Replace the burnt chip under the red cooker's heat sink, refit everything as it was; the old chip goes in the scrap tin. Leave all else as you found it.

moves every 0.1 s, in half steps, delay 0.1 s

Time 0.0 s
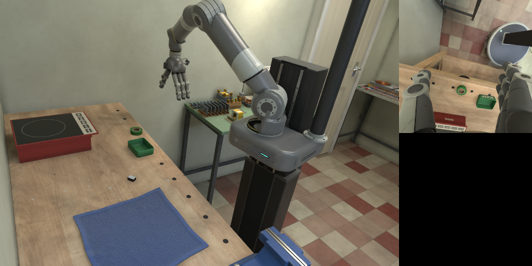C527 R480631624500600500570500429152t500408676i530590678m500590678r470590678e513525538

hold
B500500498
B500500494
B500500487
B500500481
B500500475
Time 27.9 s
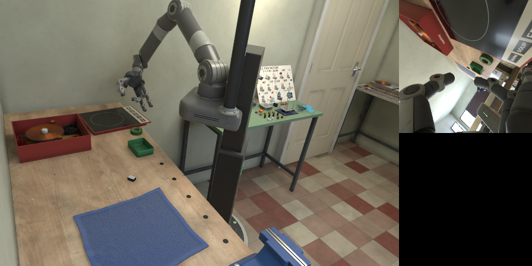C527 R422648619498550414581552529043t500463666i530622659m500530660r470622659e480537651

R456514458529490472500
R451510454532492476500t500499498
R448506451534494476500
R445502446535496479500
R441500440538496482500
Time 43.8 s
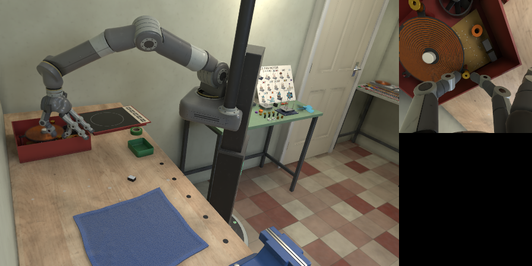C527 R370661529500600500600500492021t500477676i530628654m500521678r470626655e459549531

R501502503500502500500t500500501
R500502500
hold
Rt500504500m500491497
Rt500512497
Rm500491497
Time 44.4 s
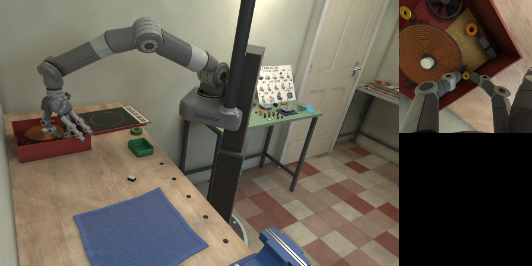C527 R370661529499600500599501484017t500479676i530628654m500519678r470626655e459549531

Rm500491497
hold
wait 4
R502504501500474500500
R502506501500446500500
R502506501501420498500
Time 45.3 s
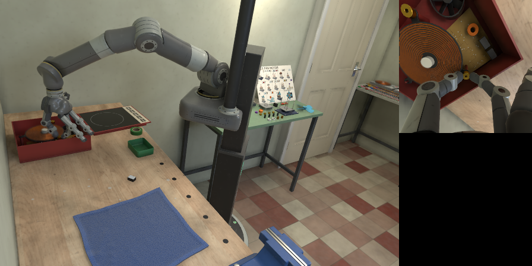C527 R370661529499600500600501492013t500483675i530628654m500519678r470626655e459549531

R502506501501400498500
R502506501501390498500
R502506501500390500500
R503506503500390500500
R503506503501390498500
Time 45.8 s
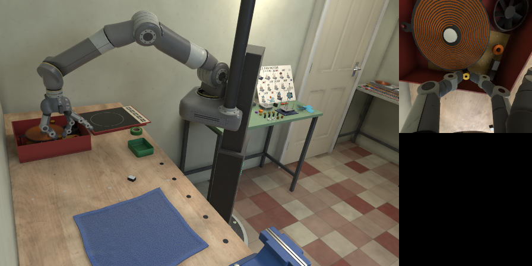C527 R370661529499600500568501574013t500483675i530628654m500519678r470626655e456544539

R501506503501390498500
R501506504500390500500
R502506505500390500500
R501504504501390498500
R501506504501392498500
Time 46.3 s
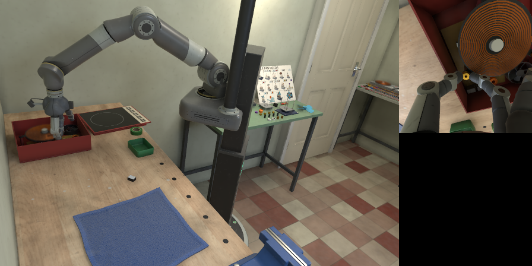C527 R370661529499600500470500595013t500482675i530628654m500519678r470626655e453541549

R501506504500390500500
R501506504500390500500
R498506506500392500500
R498506506500392500500
R499506504500390500500
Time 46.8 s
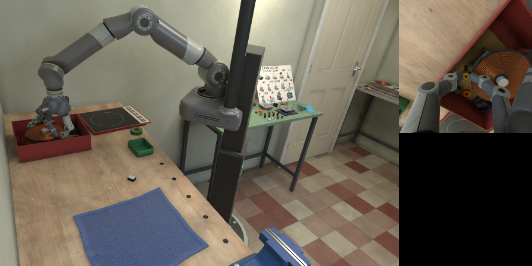C527 R370661529500600500405500532013t500482675i530628654m500519677r470626655e449540558

R499506504500390500500
R497506503500390500500
R497506503500390500500
R497506503500390500500
R497506501500392500500
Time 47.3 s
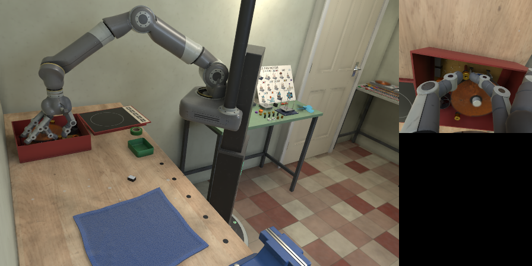C527 R370661529500600500425500434013t500482675i530628654m500519677r470626655e446541567

R497506501500396500500
R499506502500396500500
R500506500500396500500
R500506500500396500500
R496506499500396500500
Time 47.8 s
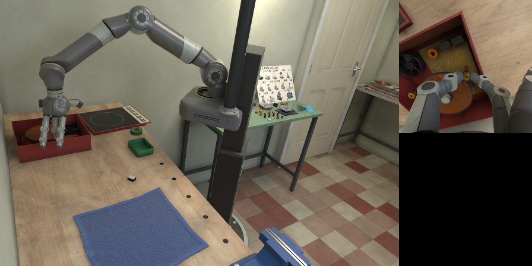C527 R371661530501600500525500403012t500483675i530628654m500519678r470626655e444543574

R497506497500396500500t500504499
R499506497500394500500
R501508498498392499500e485522535
R501508496499392497500e478540560
R501506496501404498500e479542556
